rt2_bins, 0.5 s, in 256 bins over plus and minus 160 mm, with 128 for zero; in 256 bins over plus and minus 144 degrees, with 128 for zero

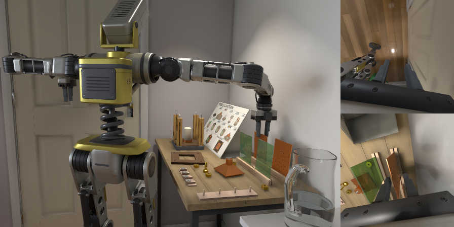R 339 -606 939, 0 0 -100, 43 -90 0, 32. L 297 455 1070, 0 0 -100, 99 13 0, 39. Base. Camera -884 -468 1199, 96 26 -14, 26 -97 2

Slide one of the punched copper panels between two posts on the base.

0 128 128 106 128 128 128 180 128 128 128 128 128 128 165 128 128 128
